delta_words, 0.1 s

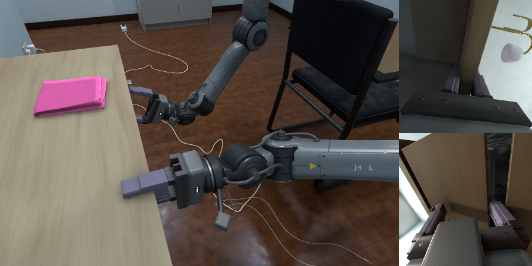R -227 491 691, -86 -42 -29, -40 91 -14, 94. L -109 362 250, -95 0 -32, 0 -100 0, 27. Base. Camera 1081, 1 67 75, 100 -1 0

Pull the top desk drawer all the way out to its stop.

R up 4 away 1 tipaway 0 L right 1 down 1 away 1 tipaway 0 close 27
